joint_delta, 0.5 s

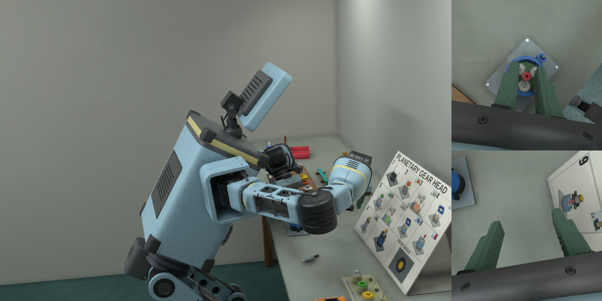R joints 128 67 -86 115 -68 73 -32, 470 -235 934, 6 48 -87, 98 -18 -3, 59. L joints 100 11 -73 130 59 -90 -141, 336 -84 879, 18 -48 -86, -94 -33 -1, 19. Torso joints 329. Base. Camera -234 -1737 1645, 18 94 -29, 97 -22 -8

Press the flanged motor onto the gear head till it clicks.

L517571566422564512409500 B500500500
